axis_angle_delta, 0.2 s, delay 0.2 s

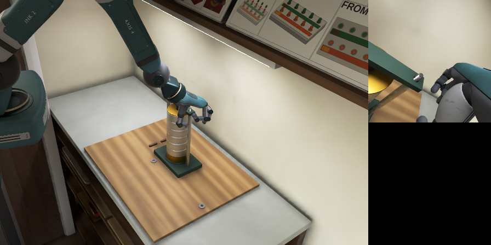R 591 -38 247, 6 -8 -100, 100 0 6, 31, tips 16 15 109, 16 79 112, 6 43 74. Base. Camera 242 -935 928, 27 77 -57, 95 -31 3

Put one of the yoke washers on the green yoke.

position: -0.4 -6.4 -8.3; rotation: 0.22 0.14 -0.97 9.4; gripper: 1.7; thumb: 0.1 1.0 -0.4; index: 0.1 -0.7 -0.5; middle: 0.0 0.0 -0.1
base: 0.0 0.0 0.0
